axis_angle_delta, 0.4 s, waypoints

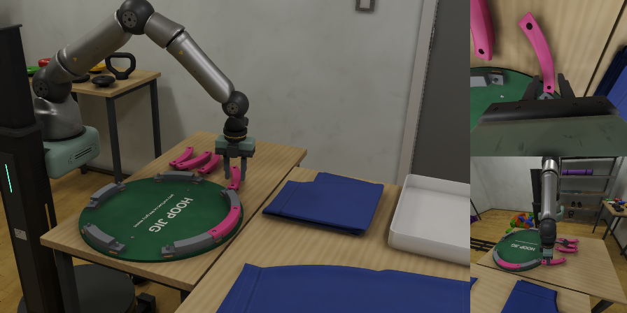R 134 -581 35, 0 0 -100, 21 -98 0, 37. Camera -1066 -1135 685, 83 38 -41, 42 -91 0

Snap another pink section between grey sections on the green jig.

position: 0.0 0.0 -2.6; rotation: -1.00 -0.03 -0.07 0.1
